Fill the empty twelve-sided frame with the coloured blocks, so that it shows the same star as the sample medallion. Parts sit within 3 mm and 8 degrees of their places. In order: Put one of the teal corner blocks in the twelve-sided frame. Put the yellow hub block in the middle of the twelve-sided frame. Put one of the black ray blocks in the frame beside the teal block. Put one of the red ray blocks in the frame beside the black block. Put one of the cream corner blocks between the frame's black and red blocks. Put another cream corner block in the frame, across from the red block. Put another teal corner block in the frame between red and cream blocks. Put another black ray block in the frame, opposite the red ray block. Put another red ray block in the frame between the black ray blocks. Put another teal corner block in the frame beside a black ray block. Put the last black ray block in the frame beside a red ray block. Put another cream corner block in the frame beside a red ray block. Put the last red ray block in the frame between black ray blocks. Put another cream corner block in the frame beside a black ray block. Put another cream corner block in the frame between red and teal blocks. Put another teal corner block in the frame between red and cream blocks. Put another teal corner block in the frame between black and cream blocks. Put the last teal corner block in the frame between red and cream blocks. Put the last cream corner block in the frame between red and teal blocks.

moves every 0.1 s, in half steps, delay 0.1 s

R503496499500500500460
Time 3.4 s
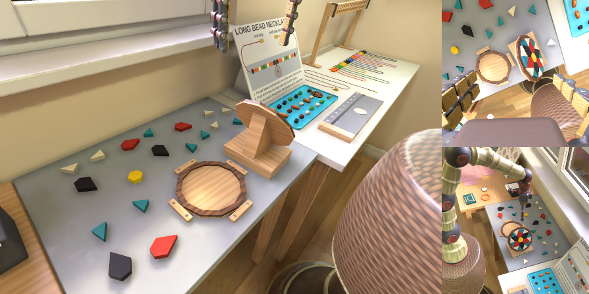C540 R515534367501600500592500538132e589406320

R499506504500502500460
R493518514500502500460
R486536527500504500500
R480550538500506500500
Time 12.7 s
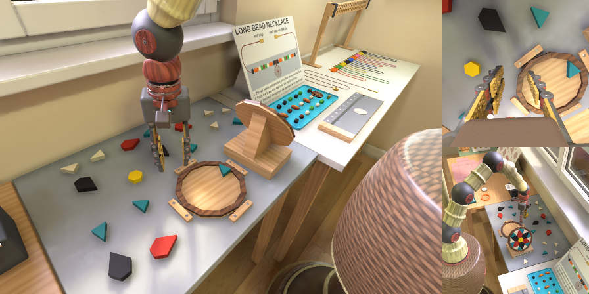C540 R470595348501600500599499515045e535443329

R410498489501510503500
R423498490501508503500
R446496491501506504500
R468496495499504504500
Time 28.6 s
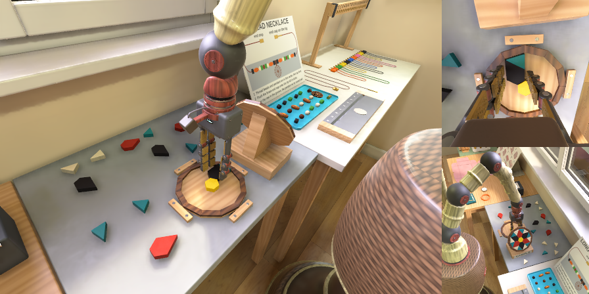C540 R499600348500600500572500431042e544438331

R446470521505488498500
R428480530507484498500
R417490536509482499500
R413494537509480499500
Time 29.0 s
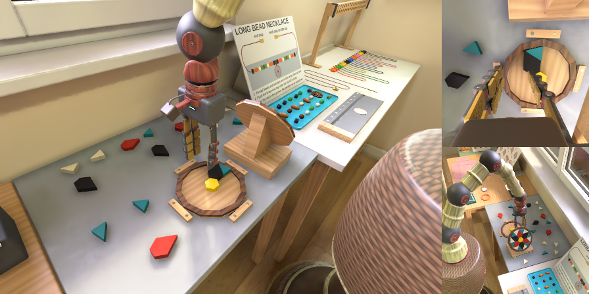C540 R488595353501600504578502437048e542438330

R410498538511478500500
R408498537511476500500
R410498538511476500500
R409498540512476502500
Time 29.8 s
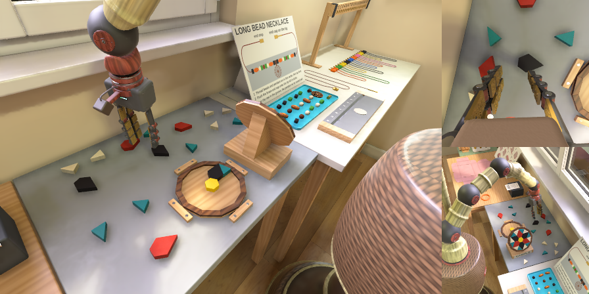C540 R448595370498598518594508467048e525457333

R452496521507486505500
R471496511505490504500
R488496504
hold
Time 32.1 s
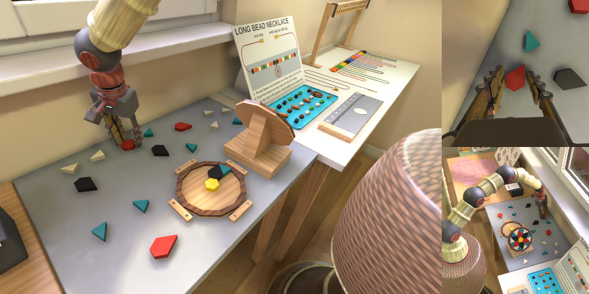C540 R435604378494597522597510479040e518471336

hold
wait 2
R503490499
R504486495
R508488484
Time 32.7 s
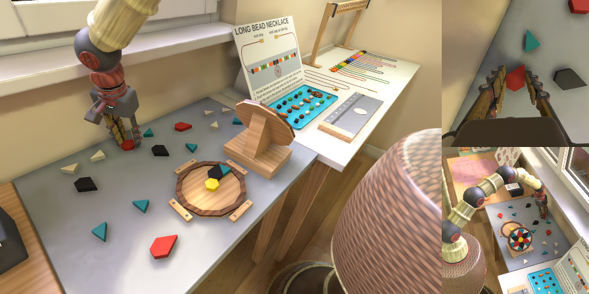C540 R435604378494597522597510479036e518471336

R514494471
R519494458
R522494450
R519496458
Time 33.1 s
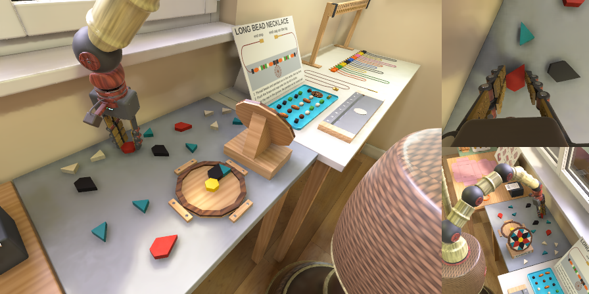C540 R438603372494597522597511479036e519467333

R514498473
R507502487
R503506497
hold
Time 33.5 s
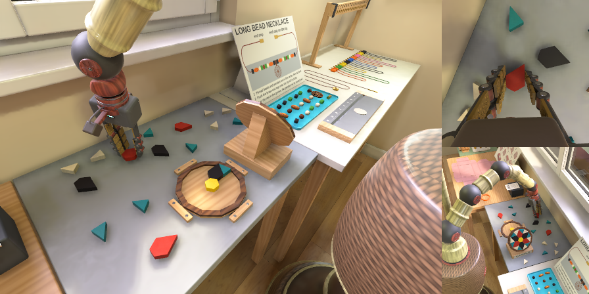C540 R440603366494597522597511479036e520465330

hold
hold
hold
hold
R502496501502500501512
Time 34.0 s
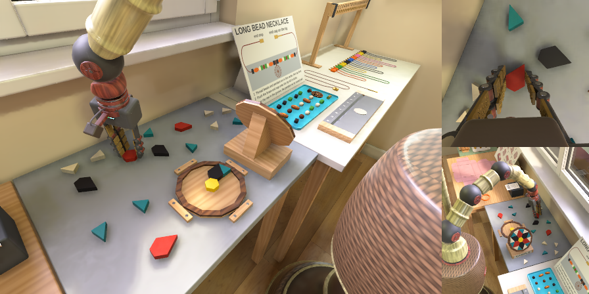C540 R440604366494597522597510479036e520465330

hold
hold
hold
hold
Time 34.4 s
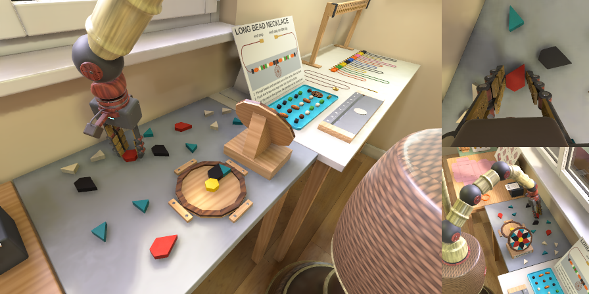C540 R440604366494597523597511479045e520466330

hold
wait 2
R502496501492500497500
R502494501484500497500
R502494505476500496500
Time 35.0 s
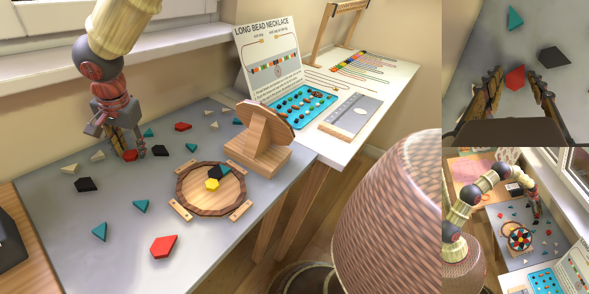C540 R440604366495598521597510479049e520466331

R502492505474502495500
R501494503477502494500
R501494503482500496500
hold
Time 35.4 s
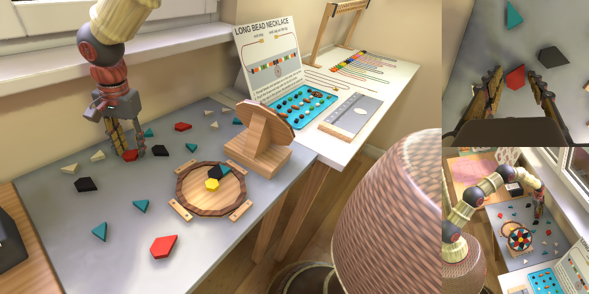C540 R440604367499600504597502477049e519469337

R503494499497500501500
hold
hold
R502498501500500500485
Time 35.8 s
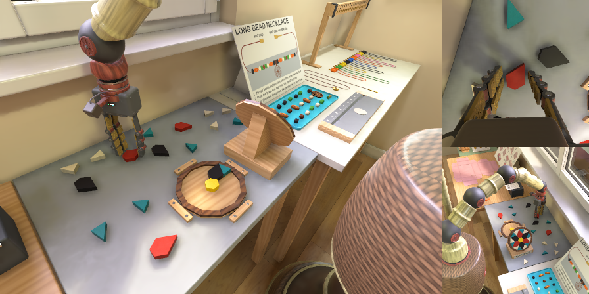C540 R440604367500600500597500477049e519470339

hold
hold
hold
hold
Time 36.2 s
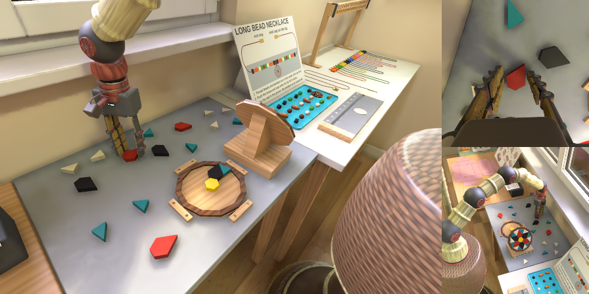C540 R440604368500600500597500477043e519470339

hold
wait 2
R503482499
R505468498500498500500
R510468495500492500500
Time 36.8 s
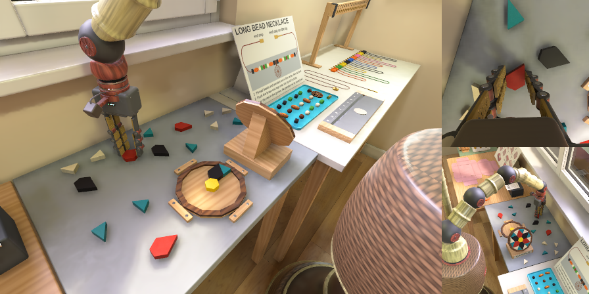C540 R440603368500600500597500477036e520469339

R520478492500484500500
R527484488500478500500
R533486484500472500500
R536490483500468500500
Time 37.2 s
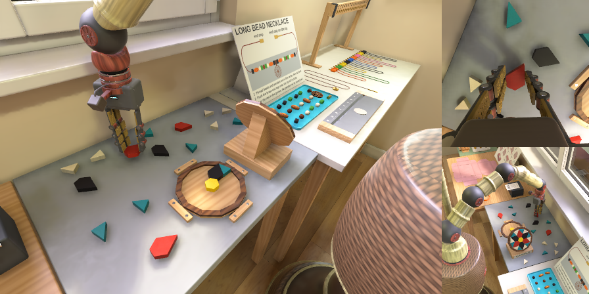C540 R443598366500600500599500487036e522464338

R538492482500466500500
R538496482500464500500
R540496482501464498500
R540494482500464500500
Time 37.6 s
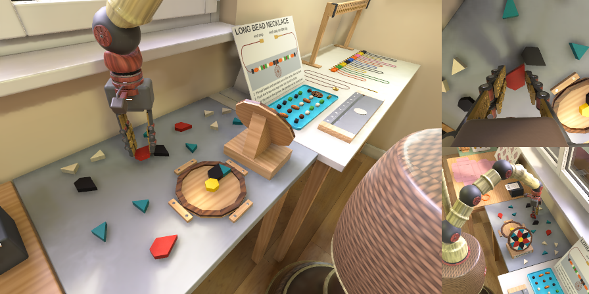C540 R451598362499600500599501513036e526458336

R541494481500464500500
R541494481500464500500
R541494481501464498500
R543496481499462497500
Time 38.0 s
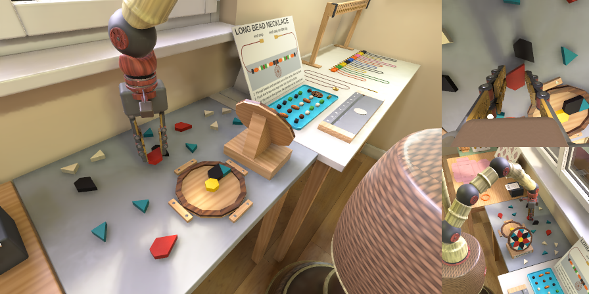C540 R459597359499600500592501539036e529452334

R543496481498462499500
R543496481500462500500
R543496479500464500500
R541496481500464500500
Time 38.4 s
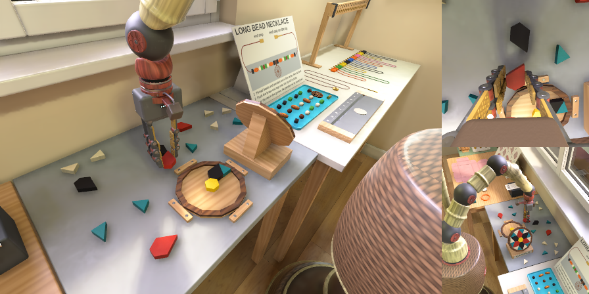C540 R468597355500600500577500563036e533448333

R541496481501464498500
R543496481501464498500
R540494482500464500500
R540494482500464500500
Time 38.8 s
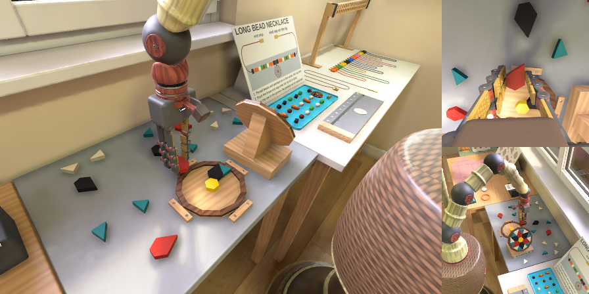C540 R476597351500600500558500582036e537444331

R538496484500466500500
R533494486500470500500
R530496487501474498500
R523496489500480500500
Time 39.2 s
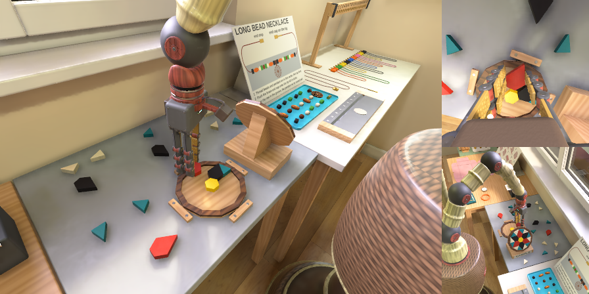C540 R484597348500600500535500594036e540440329

R516498491500488500500
R510496497500494500500
hold
hold
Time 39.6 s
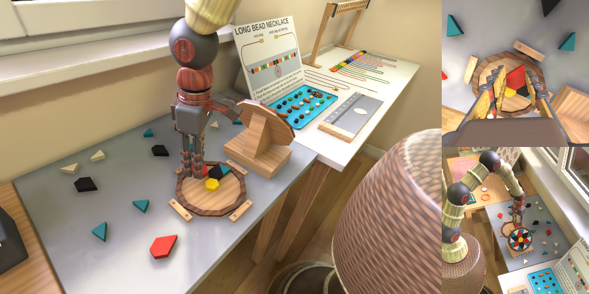C540 R487597346500600500525500597036e542439328

hold
R503504499500502500500
R505514498
R505516498
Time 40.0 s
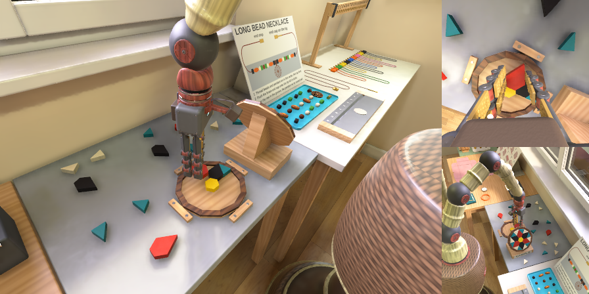C540 R487598346500600500526500597036e541439328

R505512498
R505510498
R504510499
R502506501
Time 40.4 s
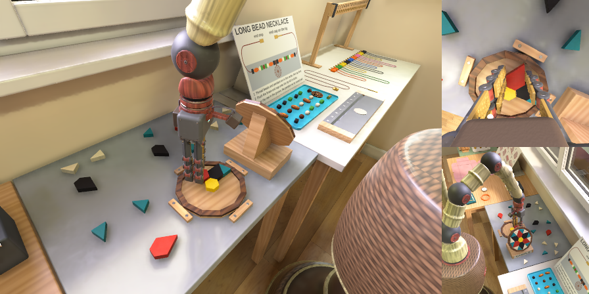C540 R488601346500600500526500597036e540441329

R502502501
hold
R503498499
hold
hold
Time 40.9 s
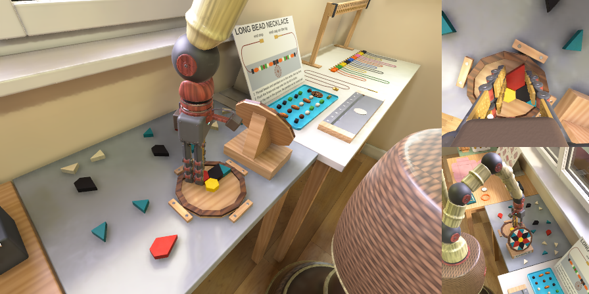C540 R488602346500600500526500597036e539443329

R503496499500500500506
hold
hold
hold
hold
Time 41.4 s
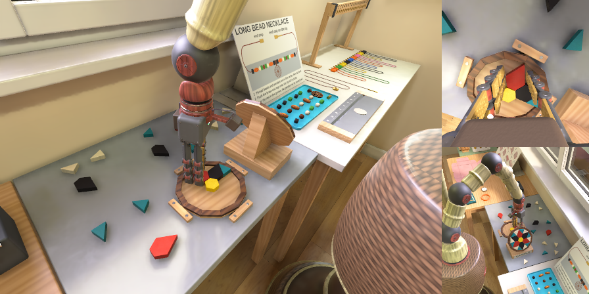C540 R488602346500600500526500597042e539443329

hold
R502484501500500500506
R501474503500502500500
R502468511499510502500
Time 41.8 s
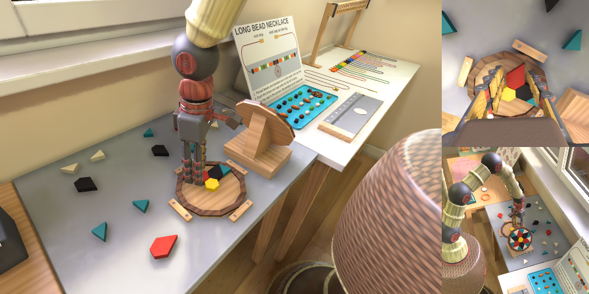C540 R488601346500600500526500597048e539442329

R506470525499520502500
R506472549502528501500
R507478570502532501500
R509486584500536500500
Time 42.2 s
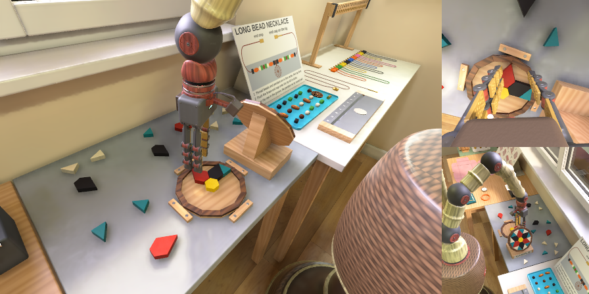C540 R488595354499600501541500591048e543439332

R510492593500538500500
R510496599502538501500
R511498601502536501500
R511498606502538501500
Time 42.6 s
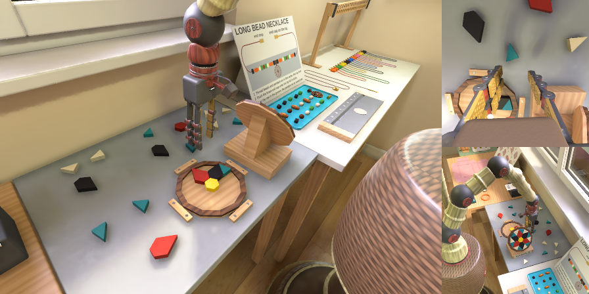C540 R490595375499600500565500576048e545440342

R511498608502538501500
R511498608504538501500
R510498603504538501500
R510498599504538501500
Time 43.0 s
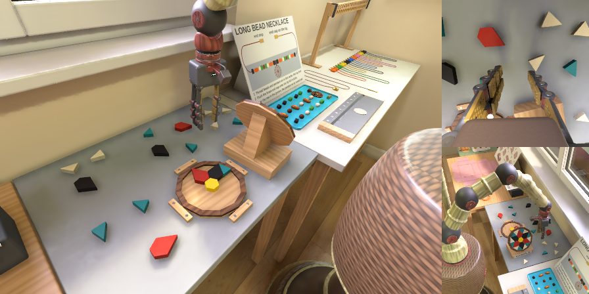C540 R491595398499600501583500555048e547445354

R509498594502536501500
R508498586502536501500
R508498573504534501500
R507498551504528501500
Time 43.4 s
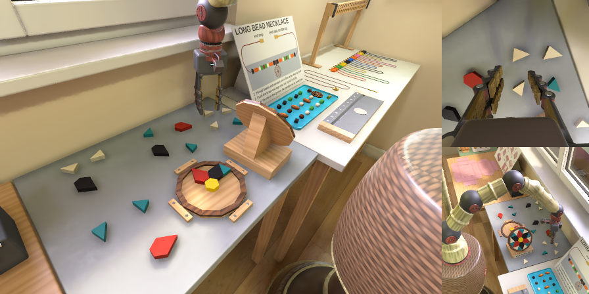C540 R493596418499600502595500530048e549451364

R503496533502520501500
R503494516502510501500
hold
R503498497
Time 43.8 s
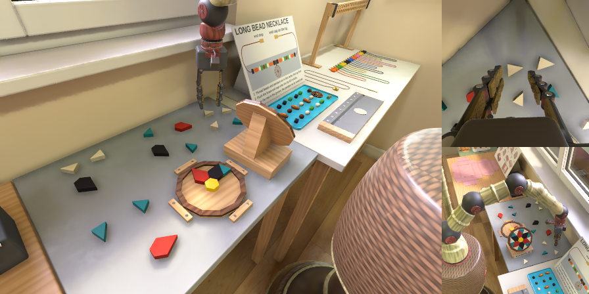C540 R493595424499600503598501518048e549454368

hold
hold
hold
R502506501
R501518503
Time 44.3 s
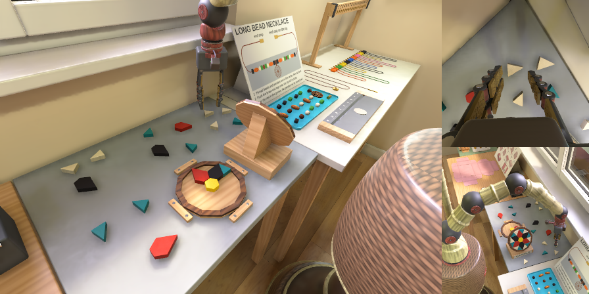C540 R493596424499600503598500518048e549454368

R502528505
R501530504
R501522503
R503512499
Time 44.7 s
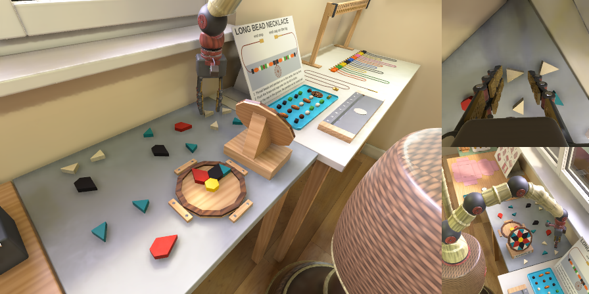C540 R493602425499600503598500518048e548458370

R503502499
hold
hold
R503496499500502500500
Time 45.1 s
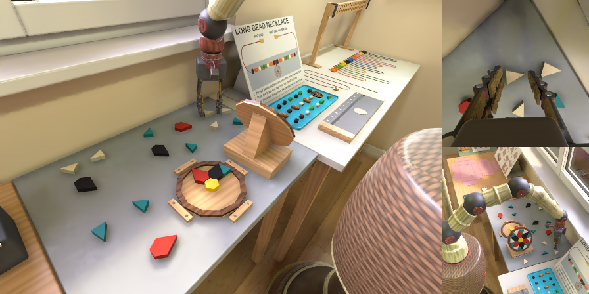C540 R493604425499600503598500518048e547460371

hold
hold
R503496499500500500485
hold
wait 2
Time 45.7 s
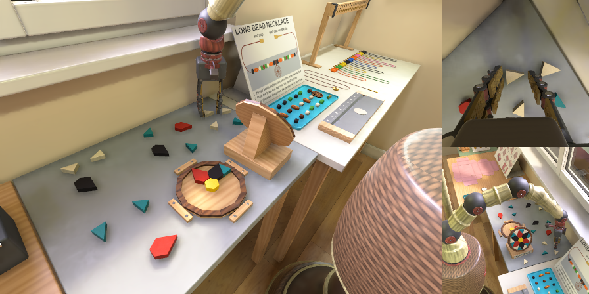C540 R493604425499600503598500517048e547460371

hold
hold
hold
hold
R503482499
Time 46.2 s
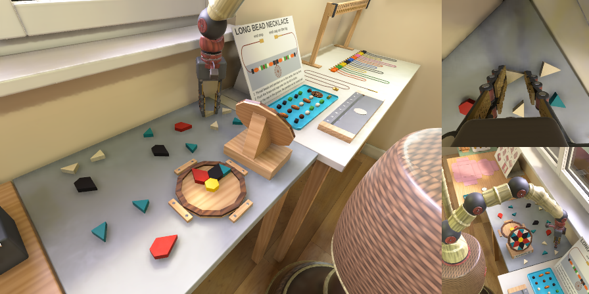C540 R493604425499600503598500517035e547460371

R501468496
R501458485502498501500
R503462467500498500500
R503468444500498500500
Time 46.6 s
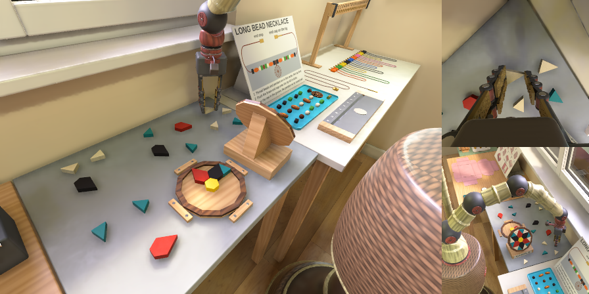C540 R493599424499600504598500518035e548456369

R502478422
R501488407500496500500
R500494398
R502498393498496499500
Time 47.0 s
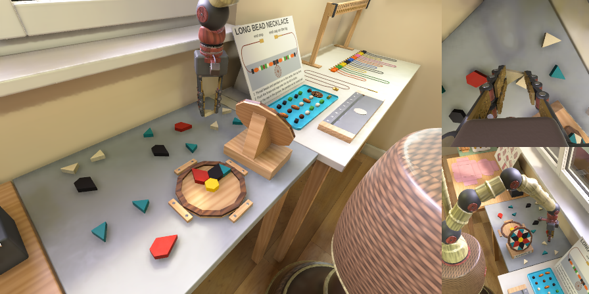C540 R493595409499600504598500520035e549448360

R503500391498496499500
R501500390498496499500
R501500390498496499500
R505500391498496499500
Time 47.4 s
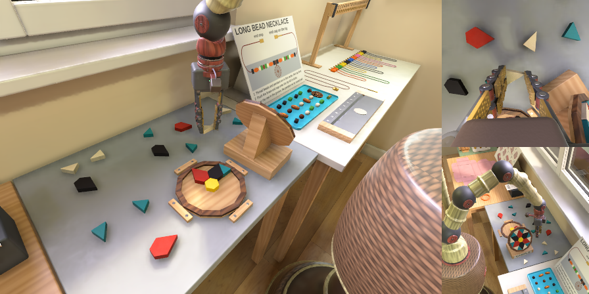C540 R493595386499600504597500523035e548442348

R507500396497496501500
R511500408497496501500
R517502423
R517502445498498499500
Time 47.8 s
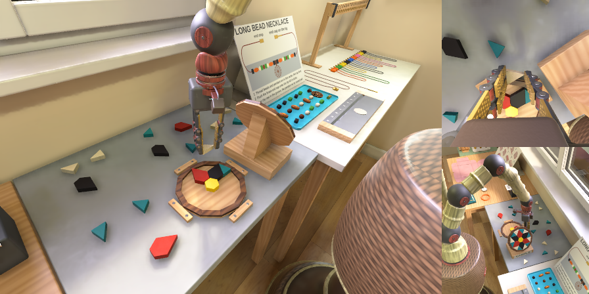C540 R494596364499600504597500526035e547438336

R516500466
R509498486
hold
Re476492508
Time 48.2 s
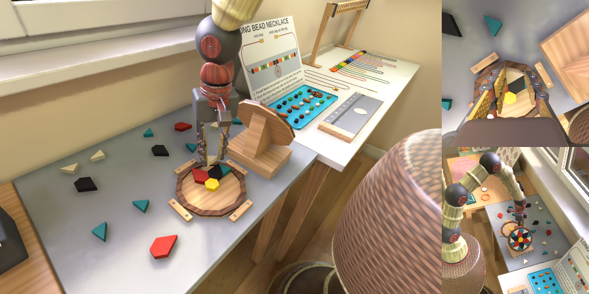C540 R497597356499600504596500527035e547437332

R501496498
hold
hold
R501504498500498500500
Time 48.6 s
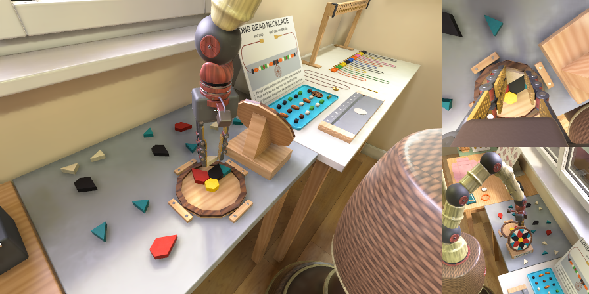C540 R497597355499600503596500527035e546437333

R499514497500496500500
R501516496
R502508494501500503500
R501502496
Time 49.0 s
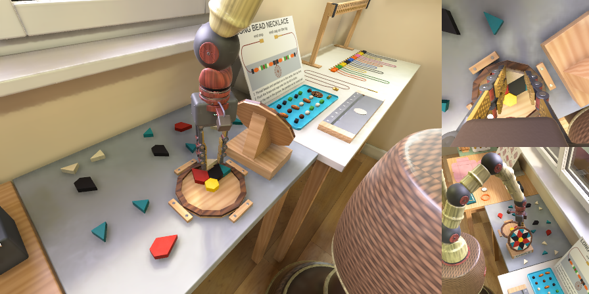C540 R496600355500600503596499528035e545439333

R503500497
hold
R502498501
hold
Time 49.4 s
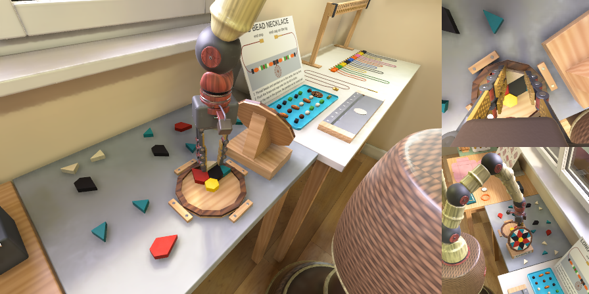C540 R496600355499600504596500528035e544439333

hold
R503496499500500500505
hold
hold
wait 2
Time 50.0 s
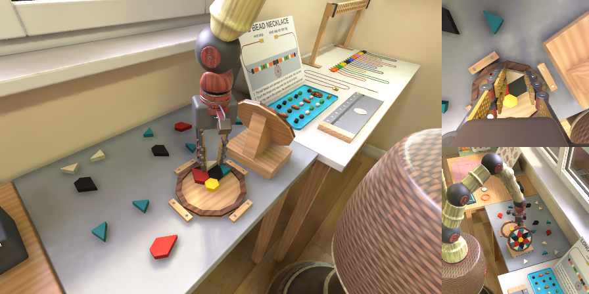C540 R496601355499600503596500528035e544439333

hold
hold
hold
R503486499
R501474498500502500500
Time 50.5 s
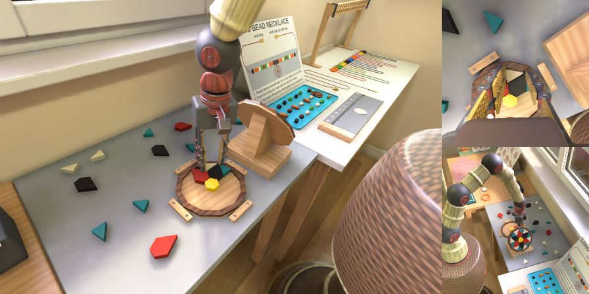C540 R496601355499600503596500528040e544439333

R487470500502504501500
R472476501501506503500
R452482504501510503500
R436486507503514503500
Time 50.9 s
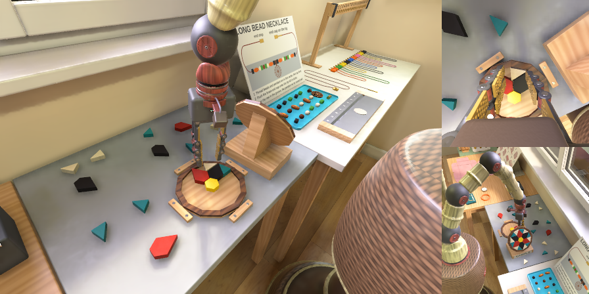C540 R493596355498600504597501525040e546437332

R423490509504516506500
R414494508506518506500
R407496510506520506500
R404498508506522508500
